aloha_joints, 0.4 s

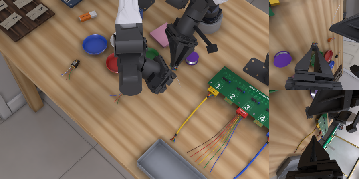R joints 41 42 64 69 39 -20, 302 69 96, -46 63 -63, -69 19 70, 2. L joints 79 6 125 35 127 -51, 244 39 62, 63 -7 -78, 62 -56 55, 13. Camera 844 383 1051, -39 -33 -86, -63 78 -1
[1.376, 0.111, 2.173, 0.618, 2.217, -0.897, 0.17, 0.708, 0.732, 1.115, 1.207, 0.682, -0.344, 0.02]

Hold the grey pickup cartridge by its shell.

[1.376, 0.111, 2.174, 0.617, 2.218, -0.898, 0.13, 0.708, 0.692, 1.233, 1.103, 0.677, -0.308, 0.01]
